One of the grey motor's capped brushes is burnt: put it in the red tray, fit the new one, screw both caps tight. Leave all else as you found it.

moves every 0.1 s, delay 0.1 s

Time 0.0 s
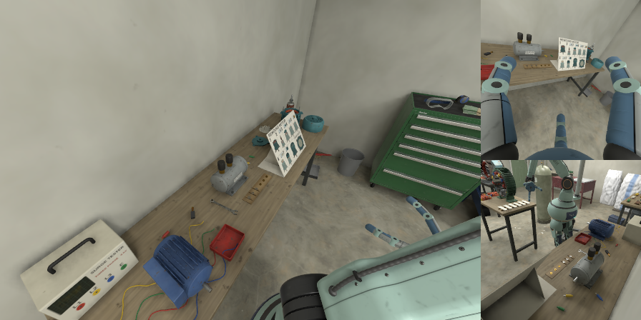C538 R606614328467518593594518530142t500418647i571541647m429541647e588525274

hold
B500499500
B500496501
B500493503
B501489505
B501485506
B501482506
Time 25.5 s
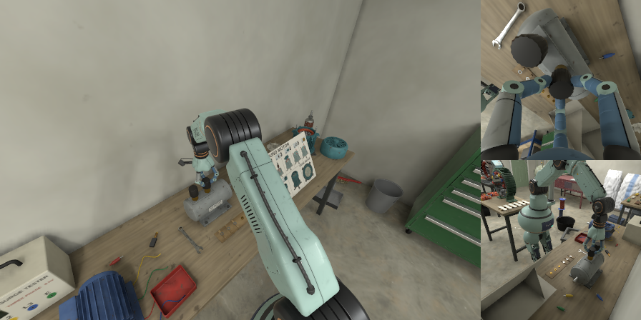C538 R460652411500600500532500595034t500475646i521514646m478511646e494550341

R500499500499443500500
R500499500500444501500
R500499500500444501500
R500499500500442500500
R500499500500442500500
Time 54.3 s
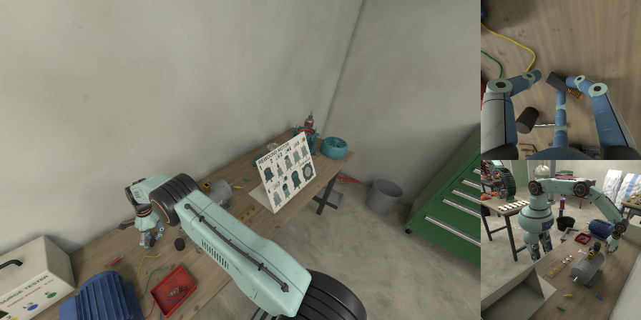C538 R401694365499598480503520598037t500457647i516509649m485509648e459588330

R500487500
R500494500
hold
hold
hold
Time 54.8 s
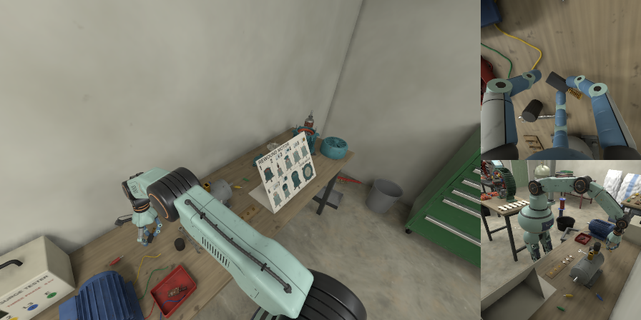C538 R401688365499598480503520598037t500457647i516509649m485509648e460584330

R502495503500497501500
R504489506501491502500
R507480512503480504500
R510473516504469505500
R513467519506460506500
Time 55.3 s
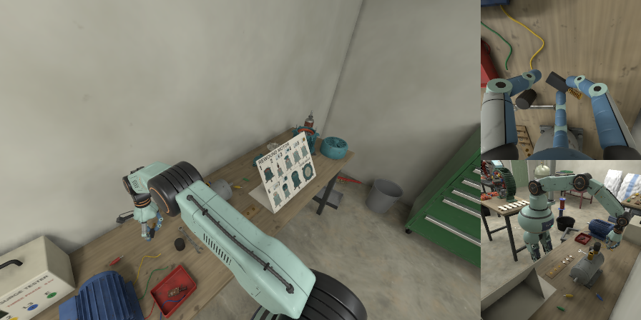C538 R403681369499599483481516597037t500457647i516509649m485509648e462579330

R515465521508453506500
R515464521509449505500
R516466521509449503500
R517467522509449501500
R518469521509449498500
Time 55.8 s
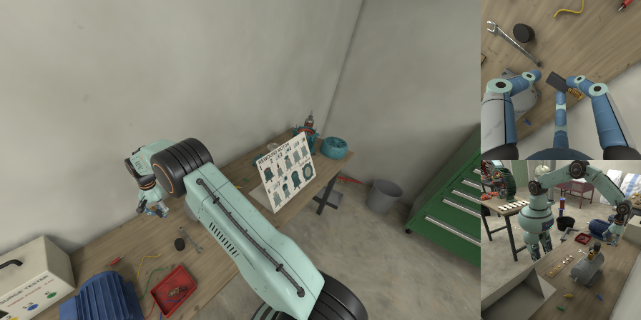C538 R412663380499600499411499545037t500457647i516509649m485509648e468562329

R519470521509448496500
R521472521509449495500
R525473522509449493500
R528475523509450491500
R534477528509451489500
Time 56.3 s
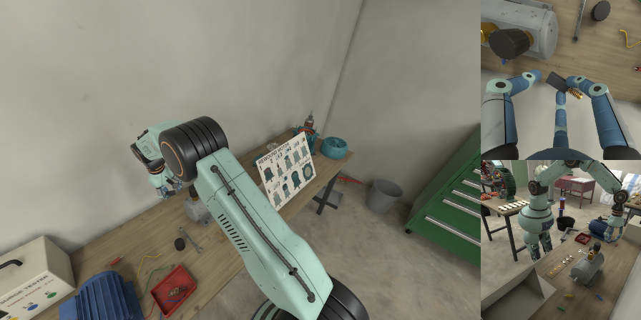C538 R424647393501599516413509452037t500457647i516509649m485509648e477548327

R539479531508453488500
R543483533507459488500
R545488535506465488500
R546497535505471489500
R543507534504477491500
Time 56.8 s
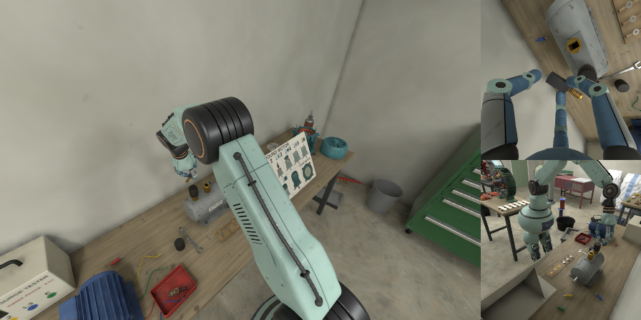C538 R447638411503595531475531408037t500457647i516509649m485509648e488539328

R533524526503485493500
R521537516502491496500
R510538508
R502530502
R500520499
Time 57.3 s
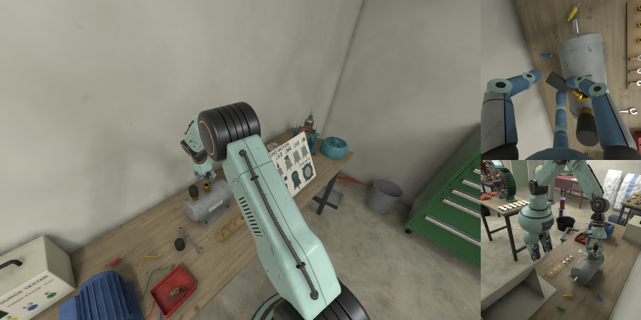C538 R460653421505594535497535406037t500457647i516509649m485509648e493545336

R500512499500500500500
R500505500
R500500500
R500493500
R500486500
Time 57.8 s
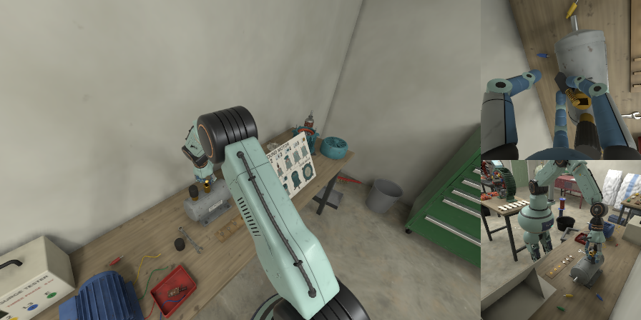C538 R460657421505594535497535406037t500457647i516509649m485509648e492547338

R500482500
R500482500
R500489500
hold
hold
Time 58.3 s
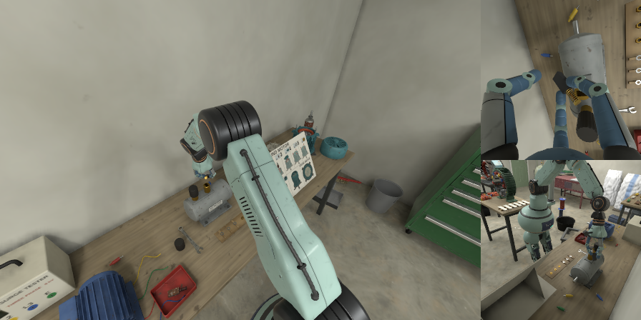C538 R460649421505593535497535407037t500457647i516509649m485509648e493544335

hold
R500494500
R500489499498501501500
R502488497491507508500
R505491495483515516500
R505495495475521521500
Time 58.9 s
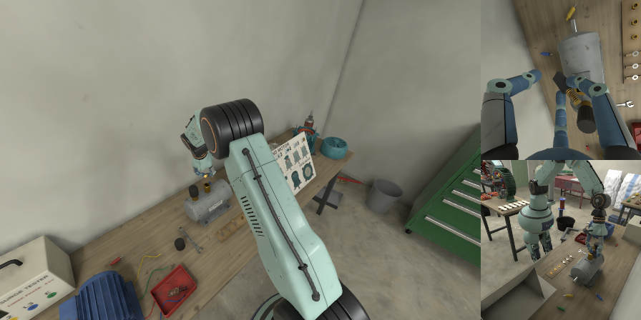C538 R461646420502595530491530405037t500457647i516509649m485509648e495542335

R505498496470524522500
R504499496466526521500
R504499495463526519500
R505500494462523516500
R506503494464520513500
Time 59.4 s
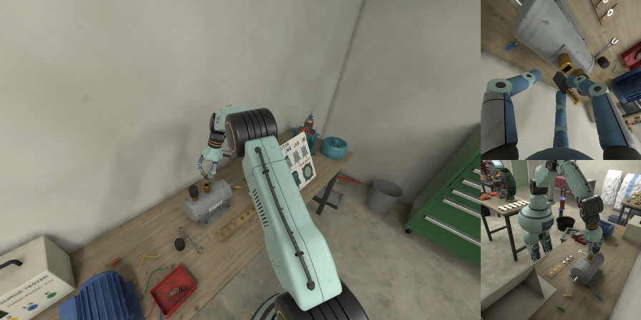C538 R462644416467593483450468420037t500457647i516510649m485509648e506554349

R504508496477512507500
R501511498
R499507498
R500503499500500501500
hold
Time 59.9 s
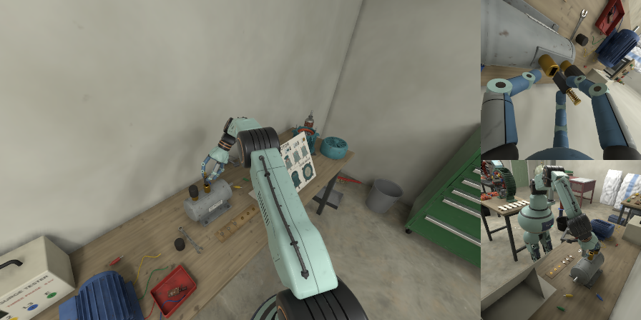C538 R463647413451578461443438447037t500457647i516510649m485509648e511569358

hold
hold
hold
hold
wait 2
R499502501500498497500
